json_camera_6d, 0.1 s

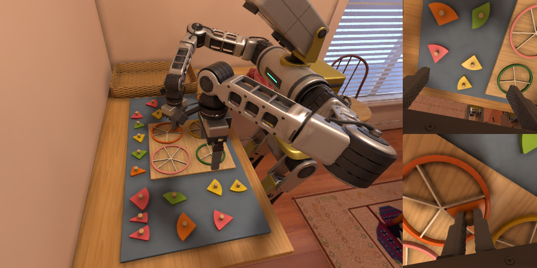R -113 -36 956, -4 75 66, 57 -52 63, 12. L 22 41 594, -4 75 66, -22 -65 73, 110. Base. Camera 1497, 4 -75 -66
{"right": {"position": [-0.113, -0.036, 0.956], "rotation": [-0.819, -0.404, 0.407, 0.572, -0.524, 0.631], "gripper": 0.012}, "left": {"position": [0.022, 0.041, 0.594], "rotation": [-0.975, 0.113, -0.193, -0.220, -0.650, 0.728], "gripper": 0.110}, "base": [0.000, 0.000, 0.000]}

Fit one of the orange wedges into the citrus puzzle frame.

{"right": {"position": [-0.112, -0.035, 0.957], "rotation": [-0.819, -0.404, 0.407, 0.572, -0.524, 0.631], "gripper": 0.000}, "left": {"position": [0.022, 0.041, 0.594], "rotation": [-0.975, 0.113, -0.193, -0.220, -0.650, 0.728], "gripper": 0.110}, "base": [0.000, 0.000, 0.000]}
